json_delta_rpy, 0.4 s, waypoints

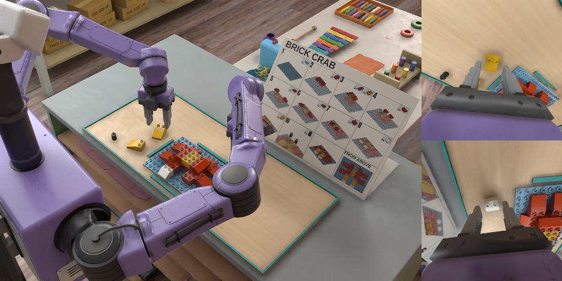R 594 -83 45, 0 0 -100, -98 -20 0, 46. L 477 160 57, 0 0 -100, 54 -84 0, 46. Base. Camera -112 -772 1004, 47 55 -68, 76 -65 0

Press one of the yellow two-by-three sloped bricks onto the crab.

{"right": {"position": {"x": 0.3, "y": 0.1, "z": -16.5}, "rotation": {"roll": 0.1, "pitch": 0.0, "yaw": -0.1}}, "left": {"position": {"x": 0.1, "y": 0.0, "z": 0.0}}}
